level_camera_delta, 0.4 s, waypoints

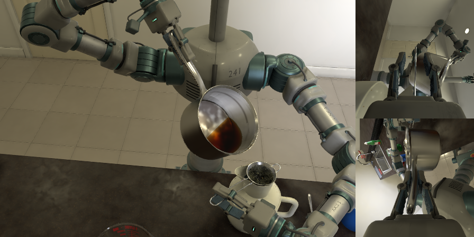R 18 461 678, 51 75 -43, -61 66 43, 13. L 98 698 437, -80 -1 60, 0 -100 -1, 40. Base. Camera 905, 0 71 71, 100 0 0

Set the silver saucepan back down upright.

R417532503485483485487 L504499496500500500500 B500500500
